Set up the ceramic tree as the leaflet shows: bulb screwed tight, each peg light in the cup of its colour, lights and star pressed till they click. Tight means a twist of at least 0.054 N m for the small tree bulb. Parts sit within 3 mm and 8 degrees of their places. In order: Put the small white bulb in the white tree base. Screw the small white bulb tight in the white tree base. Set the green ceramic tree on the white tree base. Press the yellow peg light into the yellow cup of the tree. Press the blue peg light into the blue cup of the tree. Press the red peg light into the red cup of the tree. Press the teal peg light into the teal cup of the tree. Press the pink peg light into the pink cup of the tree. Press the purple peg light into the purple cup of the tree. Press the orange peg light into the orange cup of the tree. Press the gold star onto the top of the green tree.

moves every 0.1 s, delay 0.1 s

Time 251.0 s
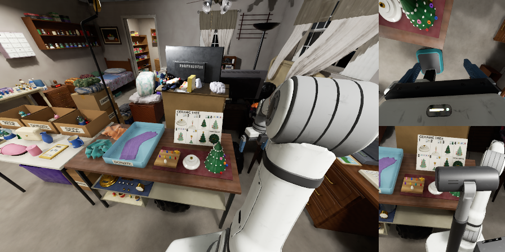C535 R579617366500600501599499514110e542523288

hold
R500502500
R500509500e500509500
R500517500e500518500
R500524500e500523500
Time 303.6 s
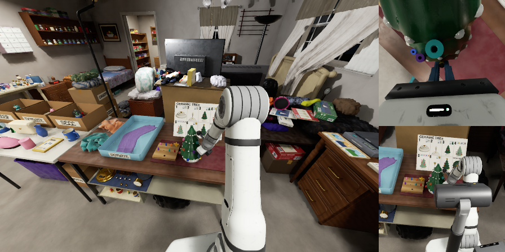C535 R516661395477594526575500566012e530535320

hold
R500502500
R500501500
R500499500
R500498500
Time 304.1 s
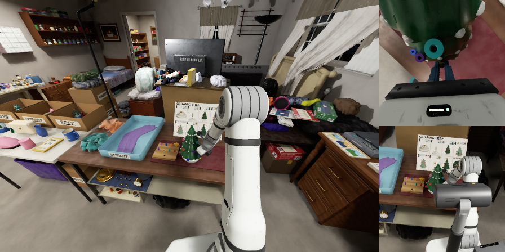C535 R516661395477594526575500566012e531535320

hold
hold
R500499500500499500514
R500500500500499500511
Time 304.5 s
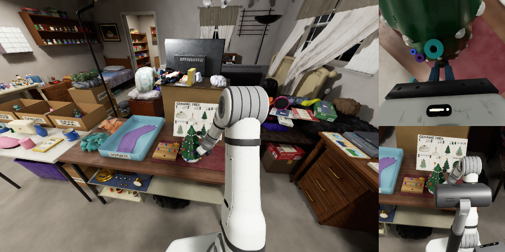C535 R516661394477594526575500566012e530535320

R500500500500500500500
hold
hold
R501499499
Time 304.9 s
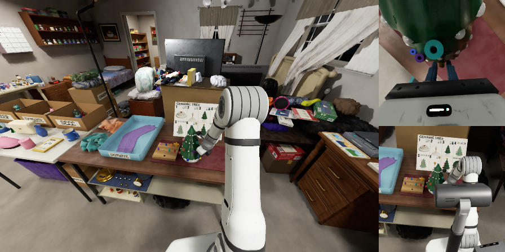C535 R516661395477594526575500566023e530535320

R507493492
R511487484500501500500
R501484475500504500500
R486486470500507500500
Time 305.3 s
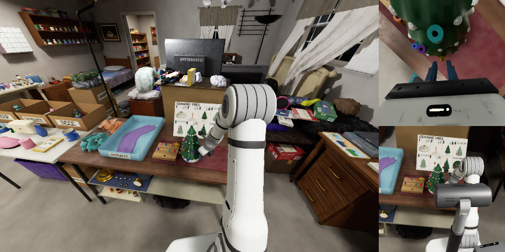C535 R519657390478594526576500565023e531533316

R470492471500508500500
R460497474500508500500
R453500481499508500500
R450501489499508500500
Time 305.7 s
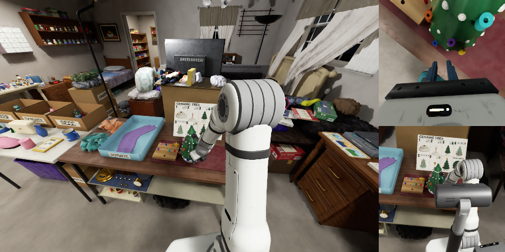C535 R505654378481594529583500556023e526527305

R449501501500508500500
R450501512500509500500
R453501521500509500500
R456502528500508500500
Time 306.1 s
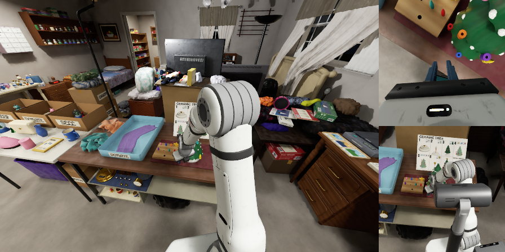C535 R484655380485594530589499546023e517529306

R460502535500508501500
R464501539500508501500
R469501542500508501500
R473501545500508500500
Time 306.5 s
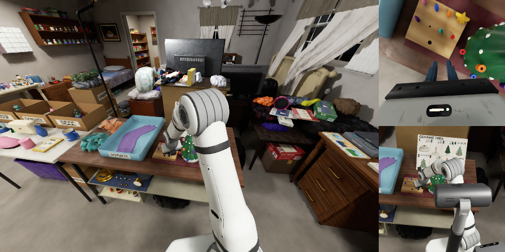C535 R468655395488594532594500535023e506536315

R478501548501507500500
R481502550501507500500
R484503550501508500500
R485506549500508500500
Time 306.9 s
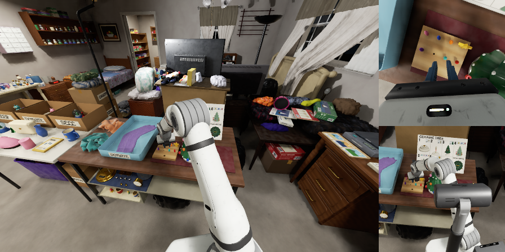C535 R459656416492594533597500524023e499547327

R487510541500506501500
R490514531501505501500
R495514518501504500500
R498512508
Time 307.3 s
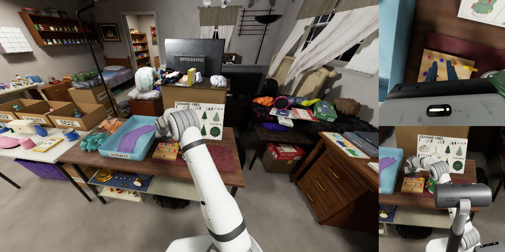C535 R454661431495594533599500515023e494561338

R499506502
hold
R500500500
hold
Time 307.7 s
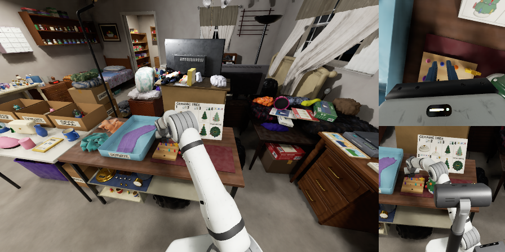C535 R453663433495594533599500514023e493564341

hold
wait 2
R500505499
R500510499
R500512500
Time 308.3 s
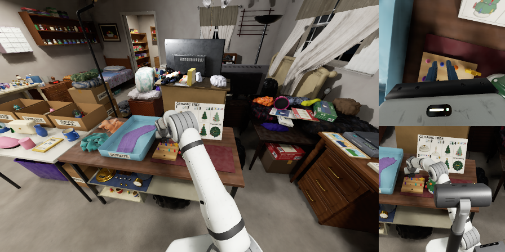C535 R453664433495594534599500514023e493564341

R500511500
R501510500
R500508500
R500504500
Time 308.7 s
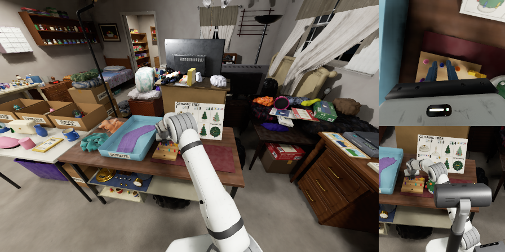C535 R453669433495594533599500514023e492567342

hold
hold
R500500500500500500477
R500500500
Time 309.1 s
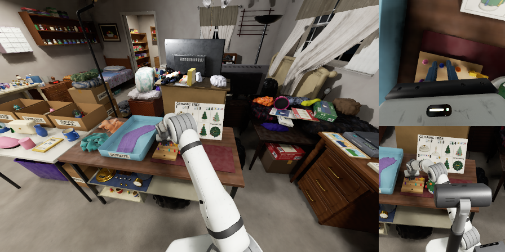C535 R453670433495594534599500514023e492567342

hold
hold
hold
hold
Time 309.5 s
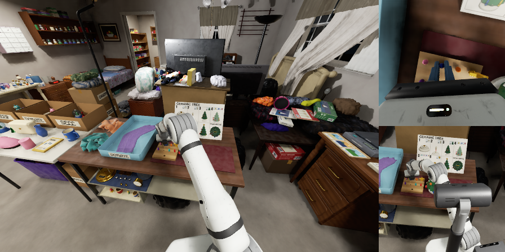C535 R453670433495594533599500514012e492567342

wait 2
R500487499500501500500
R501474496501502500500
R505467482501505500500
R509470466500509500500
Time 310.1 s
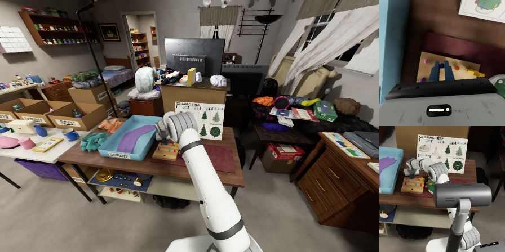C535 R453665432496594534599500513012e493564340

R513478454499510500500
R517487448499510500500
R523492447499510500500
R529493450500511499500
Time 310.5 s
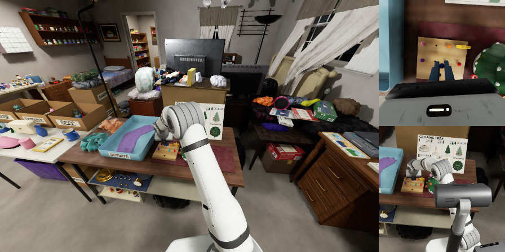C535 R459656415500594535600501500012e496549328

R537493456500511499500
R544494462499510500500
R550493470499510500500
R552493478499510500500
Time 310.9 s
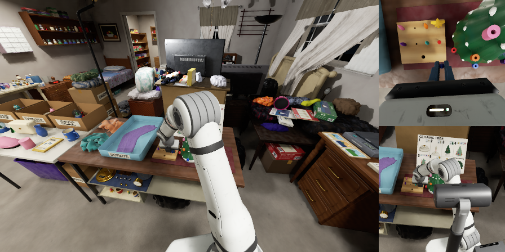C535 R473653396505594534599501485012e504536315

R548499487499510499500
R540506495500508499500
R525510501500505499500
R511510502500503500500
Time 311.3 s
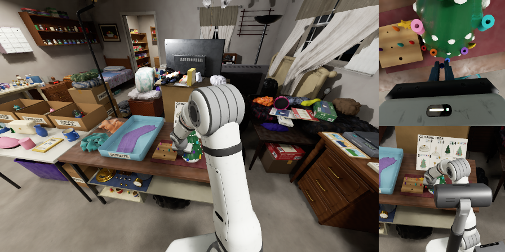C535 R493653389509594533596500472012e513532310

R503507502
R501503501
hold
hold
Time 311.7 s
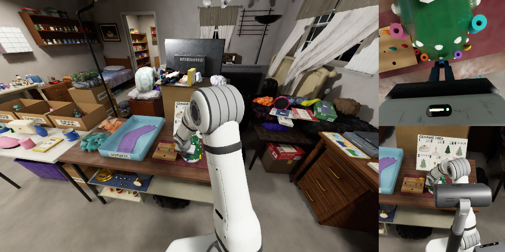C535 R496656390510594533595500469012e513533312

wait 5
R500504499
R500508499
R500508499
R500505500
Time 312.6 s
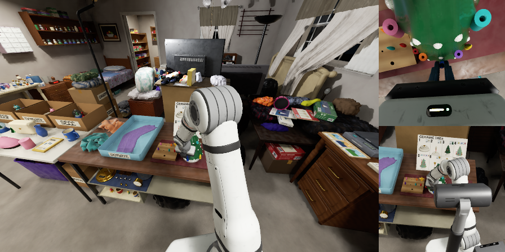C535 R496658390510594533595500469012e513533313

R500504500
R500505500
hold
R500502499
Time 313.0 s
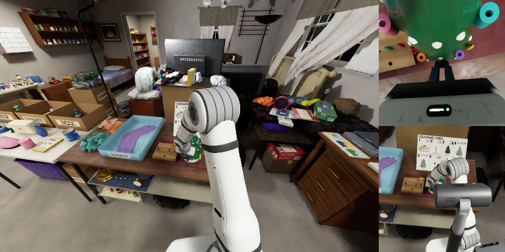C535 R496660390510594533595500469012e512534315

hold
hold
R500503499
R500505499
R500507499
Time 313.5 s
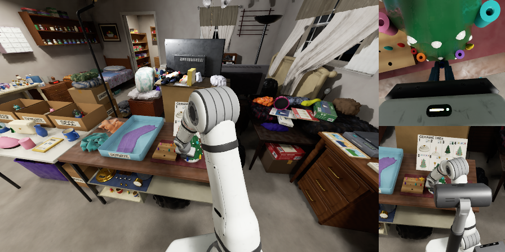C535 R496660390510594533595500469012e512534315

R500507499
hold
hold
R500503499
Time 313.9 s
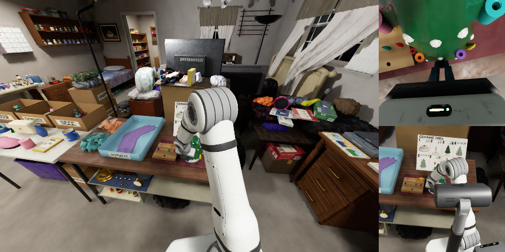C535 R496661390510594533595500469012e511535316

R500504499
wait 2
R500503499
R500501499
R500500499
R500499499
hold
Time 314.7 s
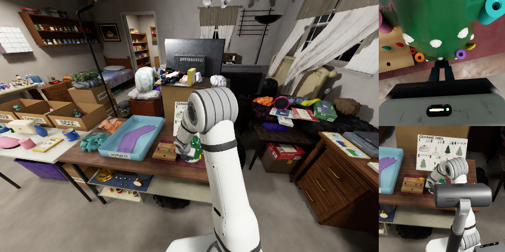C535 R496661390510594533595500469012e512535316

hold
R500500499500500500514
R500500499500500500512
hold
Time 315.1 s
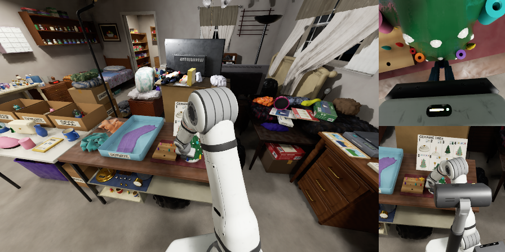C535 R496661390510594533595500469014e512535316

R500499498
R497493490
R493486482500502500500
R486483482500508500500
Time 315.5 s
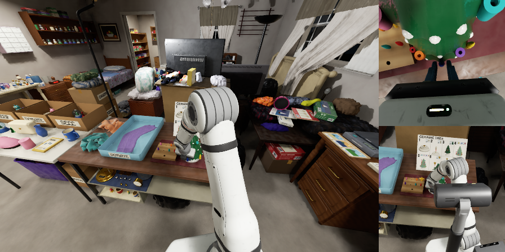C535 R496661388510594533595500469024e512534314

R478486491500514500500
R470494509500518499500
R465500524499519499500
R466503535499519500500
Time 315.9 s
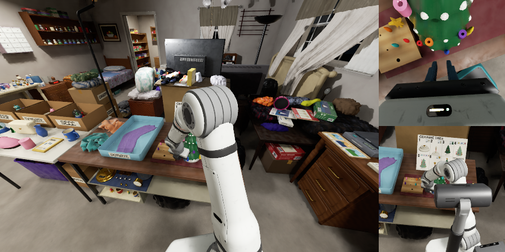C535 R487655385516594531588500453024e507533311

R471503541500519500500
R479503545501519500500
R486504547501519500500
R493510541501517500500
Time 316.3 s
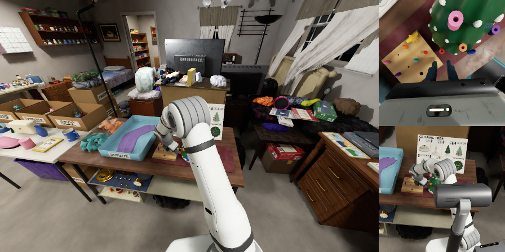C535 R475656402524594524571499430024e497545324

R497517530500513500500
R498518517500508500500
R499514507501504500500
R500507501501502500500
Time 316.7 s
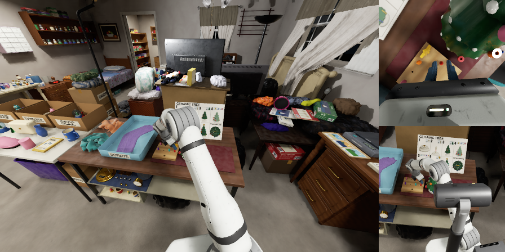C535 R472662415529594518556499417024e493558335

hold
hold
hold
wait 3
R501507499
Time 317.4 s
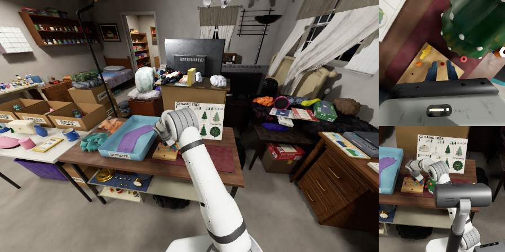C535 R472664415529594518554500416024e493559336

R501514499
R501516500
R500513500
R500507499
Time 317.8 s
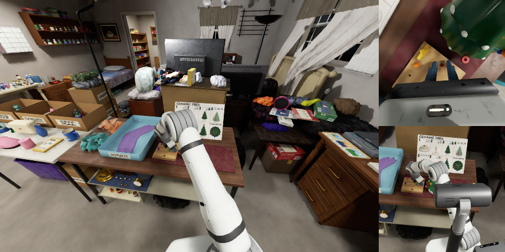C535 R473668415529594518554500416024e492561337

hold
hold
R500500500500500501477
R500500500
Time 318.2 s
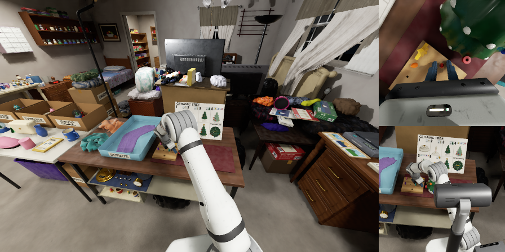C535 R472670415529594519554500416024e492562338

R500499500500500500500
hold
R500500500
hold
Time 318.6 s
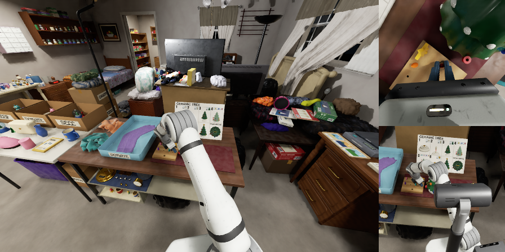C535 R472670415529594519554500416012e492562338

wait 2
R499489499500501500500
R498478497500503500500
R499467492500508500500
R502464487500514500500
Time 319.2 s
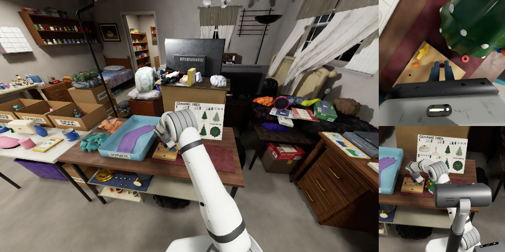C535 R472666415529594518553500415012e492559336

R511467483500517500500
R520476481500517499500
R522490484500515499500
R519502490500512500500
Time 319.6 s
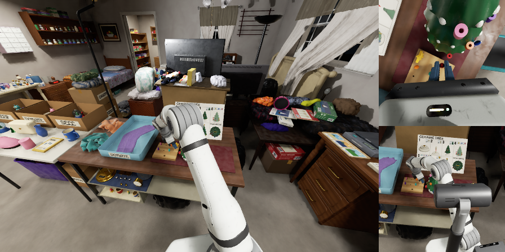C535 R476653408532594512533501406012e496552331

R513508496499507500500
R507509498499504500500
R502506500
hold
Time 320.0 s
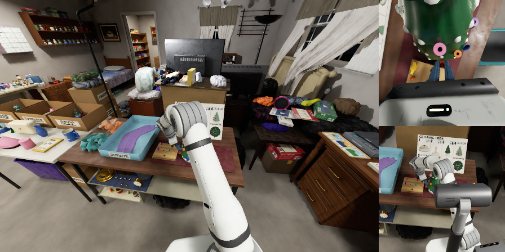C535 R482655405533594507521500402012e498551331

R501500500
hold
hold
hold
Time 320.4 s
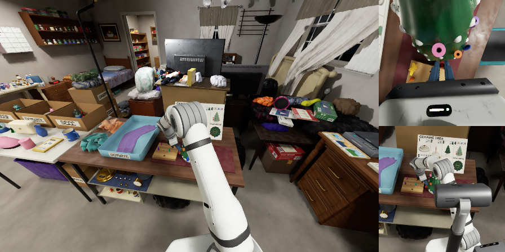C535 R482656405533594507521500402012e498551332

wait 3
R500504500
R500508500
R500508500
R500506500
R500505500
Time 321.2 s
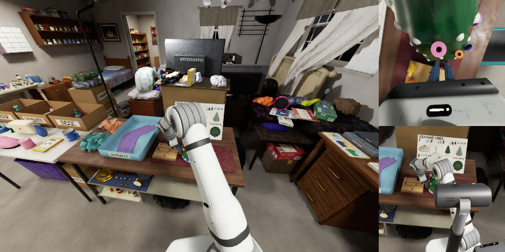C535 R482658405533594507521500402012e498552332

R500506500
hold
hold
hold
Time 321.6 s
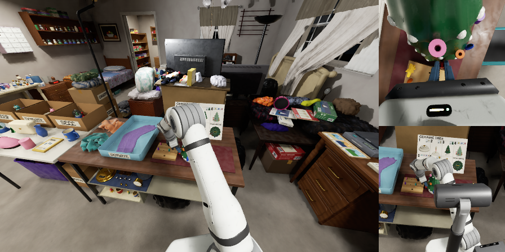C535 R482660405533594507521500402012e497553333

R501504500
R501506500
R501507500
R501507500
hold
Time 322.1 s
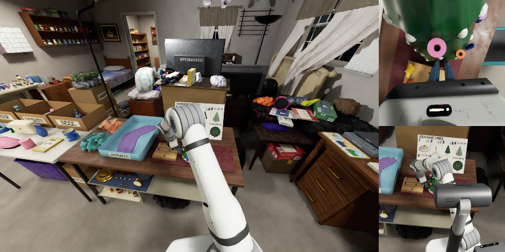C535 R482661406533594507521500402012e497553334

hold
R501502500
R501501500
R501499500
hold
R500498500
hold
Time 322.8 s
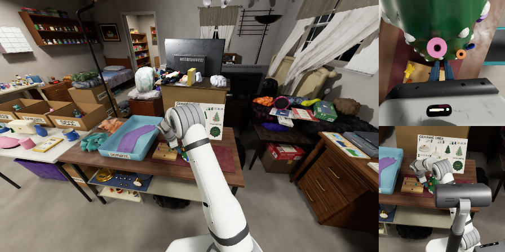C535 R482661405533594507521500402012e497553333

hold
R500499499501500500515
R500500499501500500511
hold
R500500500
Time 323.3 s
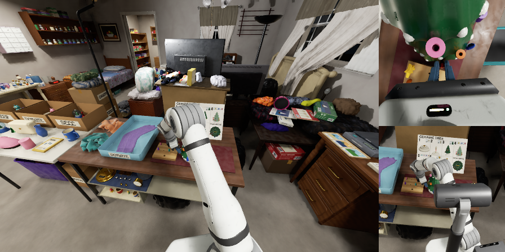C535 R482661405533594508521501402018e497553333

hold
R499499499
R490493497
R480486496500498500500
R478485497500491500500
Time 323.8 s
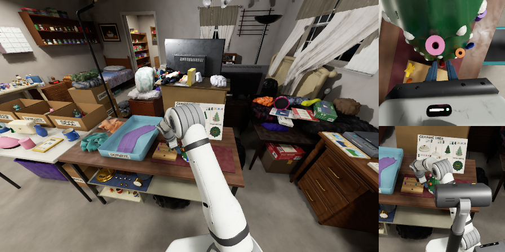C535 R481660405533594507521500402023e496553333

R481489501500485500500
R484493505500482500500
R483496510500481500500
R484500514500480500500
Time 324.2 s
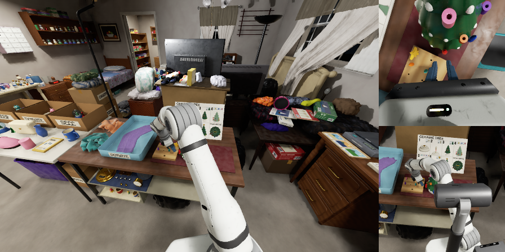C535 R472655405531594514538501408023e494551330

R484503518500480500500
R485504519500480500500
R486506518500481500500
R489510514500483500500
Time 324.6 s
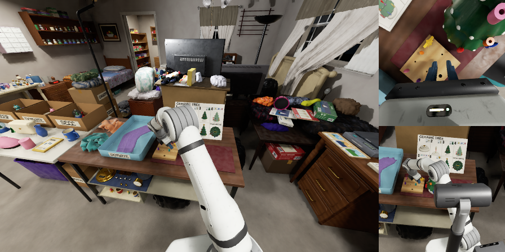C535 R466656412527594522563500423023e492554331

R492516510500485501500
R496516506500489501500
R499513502500494500500
R499507500
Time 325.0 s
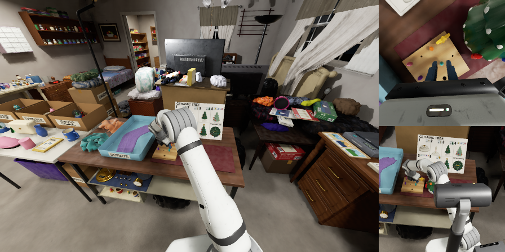C535 R462661417521594527579500438023e490558334

R499502500500499500500
hold
hold
hold
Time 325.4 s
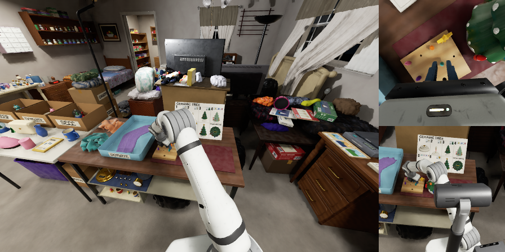C535 R462663417521594527580500440023e490558334

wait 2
R500505500
R500510500
R500513500
R500512500
R500510500
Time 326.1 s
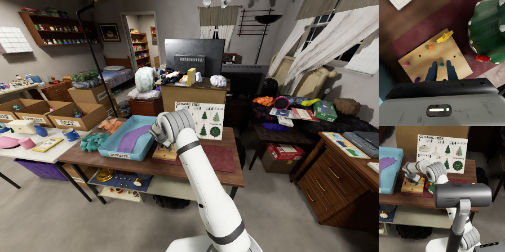C535 R462667417521594527580500440023e489560335

R500507500
hold
R500501499
R500500499500500500477
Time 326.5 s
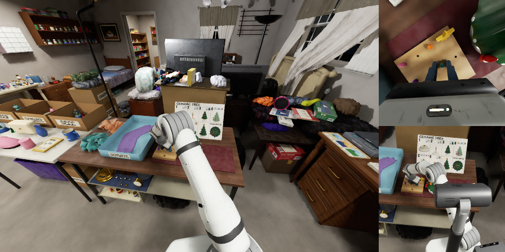C535 R462670417521594527580500440023e489562336

R500500500
hold
hold
hold
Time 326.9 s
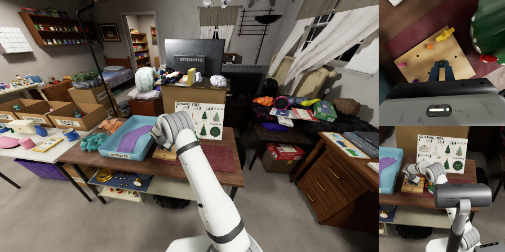C535 R462670417521594527580500440012e489562336

hold
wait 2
R500488499500498500500
R501477498500496500500
R505469492500491501500
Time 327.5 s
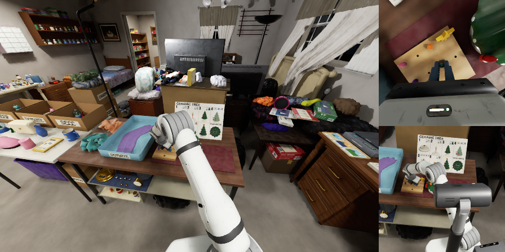C535 R462669417520594528581500441012e489561336

R510469485500486500500
R514471478500483500500
R517476474500482500500
R520481471500481500500
